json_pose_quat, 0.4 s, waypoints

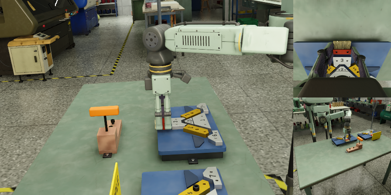R 643 166 56, 0 0 -100, 2 -100 0, 52. Base. Camera 632 1030 446, 6 -94 -34, -100 -4 -7
{"arm": {"position": [0.643, 0.166, 0.056], "rotation": [0.002, -1.000, -0.010, -0.001], "gripper": 0.052}, "base": [0.000, 0.000, 0.000]}

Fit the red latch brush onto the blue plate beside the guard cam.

{"arm": {"position": [0.643, 0.167, 0.044], "rotation": [0.001, -1.000, -0.013, 0.001], "gripper": 0.042}}
